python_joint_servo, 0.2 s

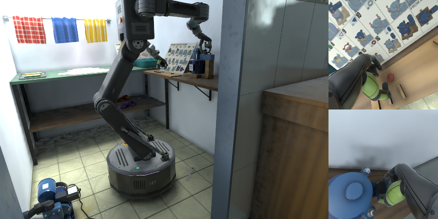R joints 85 3 -95 77 50 -91 103, 560 26 959, 1 0 -100, 89 -45 1, 22, tips 13 20 124, 15 70 125, 7 43 66, -9 41 59, -22 40 53. L joints 28 87 -71 103 26 -24 70, 381 480 791, -1 1 -100, -99 -15 0, 23, tips 16 -21 106, 17 -73 107, 6 -44 74, -10 -41 66, -21 -39 60. Torso joints 456. Base. Camera -316 -1296 1027, 35 88 -32, 93 -38 -3
right.servo_j([1.491, 0.060, -1.661, 1.346, 0.870, -1.593, 1.796])
right.gripper.move(0.022)
right.move_thumb(0.013, 0.020, 0.124)
right.move_index(0.015, 0.070, 0.125)
right.move_middle(0.007, 0.043, 0.066)
right.move_ring(-0.009, 0.041, 0.059)
right.move_little(-0.022, 0.040, 0.053)
left.servo_j([0.489, 1.512, -1.240, 1.792, 0.454, -0.418, 1.230])
left.gripper.move(0.023)
left.move_thumb(0.016, -0.021, 0.106)
left.move_index(0.017, -0.073, 0.107)
left.move_middle(0.006, -0.044, 0.074)
left.move_ring(-0.010, -0.041, 0.066)
left.move_little(-0.021, -0.039, 0.060)
torso.move(0.456)
base.move(0.000, 0.000, 0.000)

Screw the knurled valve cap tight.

right.servo_j([1.498, 0.218, -1.671, 1.497, 0.864, -1.292, 1.400])
right.gripper.move(0.029)
right.move_thumb(0.014, 0.016, 0.124)
right.move_index(0.015, 0.076, 0.125)
right.move_middle(0.007, 0.043, 0.071)
right.move_ring(-0.009, 0.041, 0.062)
right.move_little(-0.022, 0.040, 0.055)
left.servo_j([0.488, 1.511, -1.240, 1.790, 0.452, -0.417, 1.231])
left.move_thumb(0.016, -0.020, 0.106)
left.move_ring(-0.010, -0.041, 0.067)
